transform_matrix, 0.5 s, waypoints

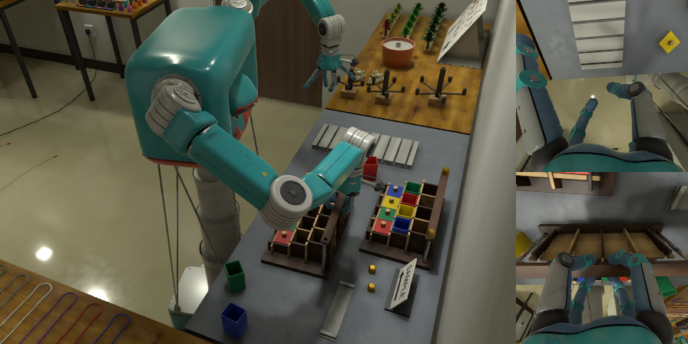R 404 -121 139, -17 0 -99, -80 -58 14, 26, tips 0 -20 122, 20 0 122, 0 20 121, -20 0 121. L 326 386 229, -1 0 -100, 48 -88 0, 23, tips 0 18 123, 96 0 108, 0 -18 123, -92 0 112. Base. Camera 434 -1110 1045, -19 76 -62, 98 21 -5
right matrix: 0.570 -0.803 -0.171 0.404 -0.815 -0.579 0.004 -0.121 -0.102 0.138 -0.985 0.139; gripper: 0.026; thumb: 0.000 -0.020 0.122; index: 0.020 0.000 0.122; middle: 0.000 0.020 0.121; ring: -0.020 0.000 0.121
left matrix: 0.879 0.477 -0.009 0.326 0.477 -0.879 0.000 0.386 -0.008 -0.005 -1.000 0.229; gripper: 0.023; thumb: 0.000 0.018 0.123; index: 0.096 0.000 0.108; middle: 0.000 -0.018 0.123; ring: -0.092 0.000 0.112
base: 0.000 0.000 0.000

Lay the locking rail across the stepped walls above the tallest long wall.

right matrix: 0.571 -0.803 -0.170 0.402 -0.815 -0.580 0.004 -0.120 -0.102 0.136 -0.985 0.133; gripper: 0.011; thumb: 0.000 0.008 0.102; index: -0.019 -0.001 0.091; middle: 0.001 -0.017 0.094; ring: 0.017 -0.001 0.094
left matrix: 0.879 0.477 -0.009 0.325 0.477 -0.879 0.000 0.386 -0.008 -0.005 -1.000 0.229; ring: -0.096 0.000 0.109
